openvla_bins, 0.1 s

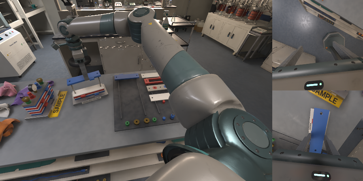R -300 -90 708, 0 74 68, -43 -61 66, 55. L -501 213 56, 0 74 68, 73 -47 50, 128. Base. Head -43 42. Camera 576, 0 -74 -68

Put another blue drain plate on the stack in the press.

128 129 130 128 128 128 85 128 128 128 128 128 128 255 128 128 128 128 128
